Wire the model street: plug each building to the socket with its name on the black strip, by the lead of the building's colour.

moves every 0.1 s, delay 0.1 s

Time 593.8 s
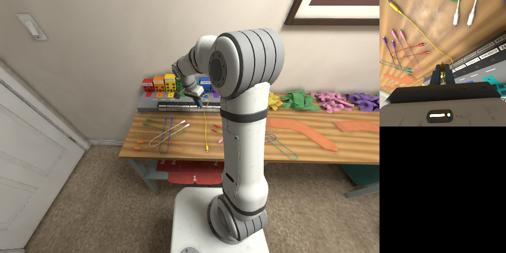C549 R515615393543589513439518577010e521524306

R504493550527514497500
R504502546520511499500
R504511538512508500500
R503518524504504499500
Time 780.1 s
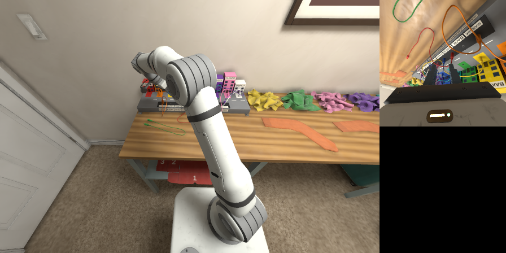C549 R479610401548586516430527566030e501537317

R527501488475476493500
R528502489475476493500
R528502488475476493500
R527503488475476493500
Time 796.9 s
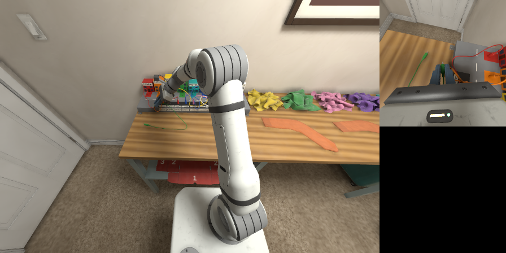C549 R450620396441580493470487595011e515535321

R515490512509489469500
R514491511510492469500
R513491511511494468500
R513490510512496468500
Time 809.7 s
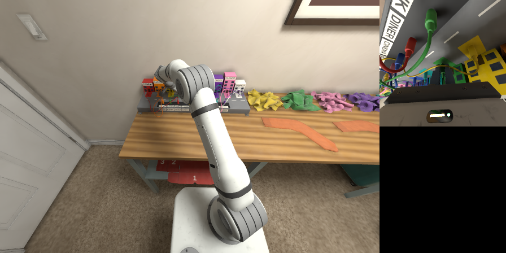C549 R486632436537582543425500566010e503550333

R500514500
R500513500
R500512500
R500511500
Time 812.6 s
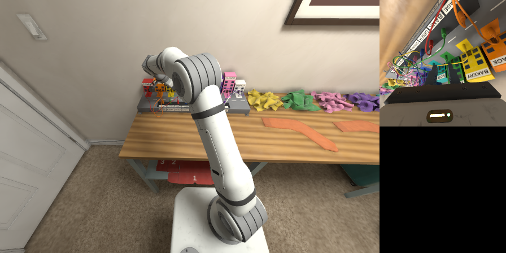C549 R478611416537582543424499565029e505533314

R512500440
R512502441
R512502444
R509501453
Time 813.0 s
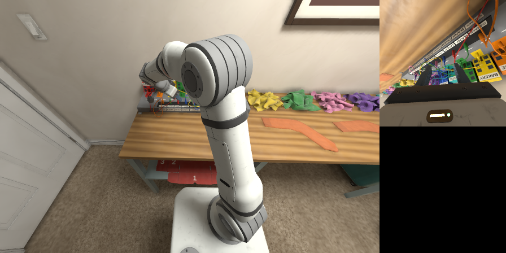C549 R483611392537582543424499565060e512522297

R505497464
R501496479
R500497491
hold
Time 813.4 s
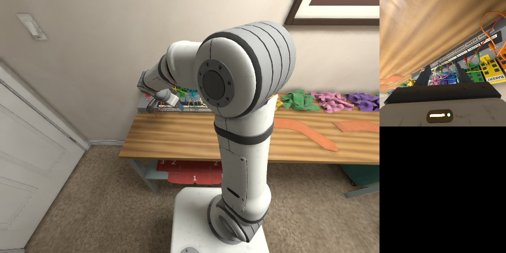C549 R485610379537582543424500565060e516519290

hold
hold
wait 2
R500501501
hold
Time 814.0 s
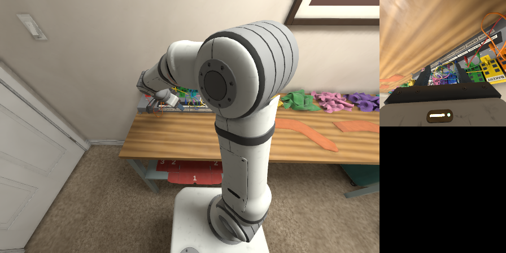C549 R485610379537583543425500566060e516519290

hold
hold
hold
hold
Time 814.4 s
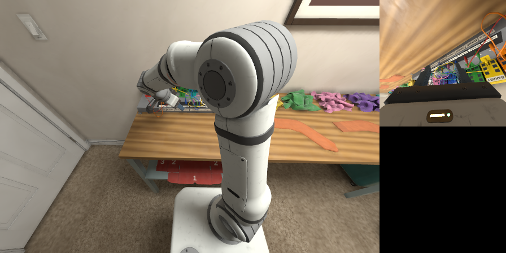C549 R485611379537583543425500566060e516519290

hold
hold
hold
hold
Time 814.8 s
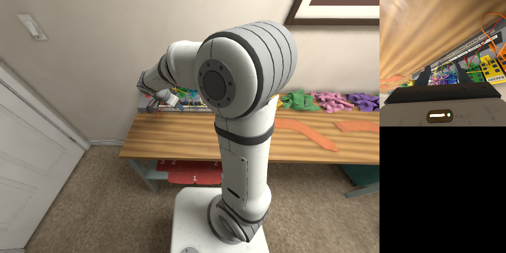C549 R485611379537583543425500566060e516519290

done
